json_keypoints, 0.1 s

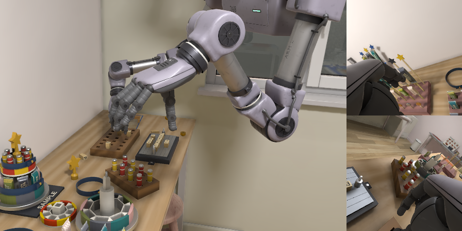R 339 -407 110, 0 5 -100, 13 99 5, 10, tips 15 29 124, 22 64 126, 5 43 73, -11 40 65, -27 38 59. L 439 260 394, 17 0 -99, -99 0 -17, 96, tips 15 12 123, 26 -105 124, 5 -106 125, -16 -106 122, -40 -102 103. Base. Camera 604 833 620, -34 -88 -33, -94 35 5
{"right": {"points": [338.2, -412.8, 230.3, 336.6, -421.9, 109.8, 340.6, -392.4, 111.2], "thumb": [15.0, 28.7, 124.0], "index": [21.9, 63.9, 126.0], "middle": [5.0, 43.1, 73.4], "ring": [-11.3, 40.4, 65.3], "little": [-27.1, 37.7, 59.0]}, "left": {"points": [419.0, 260.0, 512.3, 382.3, 259.9, 384.2, 496.6, 260.2, 404.0], "thumb": [15.0, 12.0, 123.1], "index": [25.9, -105.4, 124.4], "middle": [5.0, -106.2, 125.3], "ring": [-16.1, -106.3, 121.7], "little": [-39.7, -102.0, 103.2]}, "base": [0.0, 0.0, 0.000]}

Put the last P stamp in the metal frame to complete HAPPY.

{"right": {"points": [391.6, -411.3, 229.8, 386.8, -419.2, 109.3, 401.1, -393.1, 110.7], "thumb": [15.1, 28.8, 124.0], "index": [21.7, 63.5, 125.9], "middle": [5.0, 43.1, 73.6], "ring": [-11.5, 40.2, 65.7], "little": [-27.3, 37.5, 58.8]}}
